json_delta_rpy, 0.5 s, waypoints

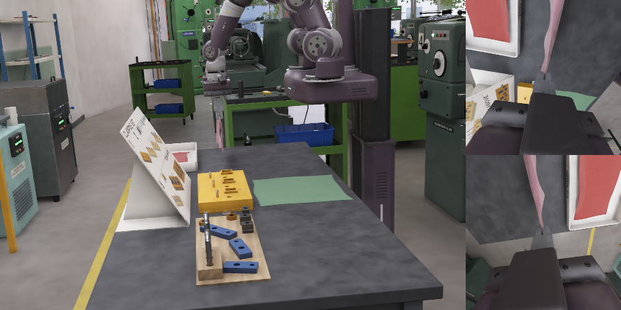R 399 -191 194, 0 0 -100, 100 4 0, 2. L 394 10 194, -1 0 -100, -100 -3 1, 2. Base. Camera 402 1866 506, -2 -97 -24, -100 4 -6

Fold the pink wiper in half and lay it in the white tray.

{"right": {"position": {"x": 2.9, "y": -0.1, "z": -1.3}, "rotation": {"roll": 0.0, "pitch": 0.2, "yaw": 0.0}, "grip": 0.00}, "left": {"position": {"x": 3.0, "y": 0.2, "z": -1.3}, "rotation": {"roll": 0.0, "pitch": 0.1, "yaw": 0.0}, "grip": 0.00}, "base": {"forward": -0.1, "left": 0.0, "turn_left": 0.0}}
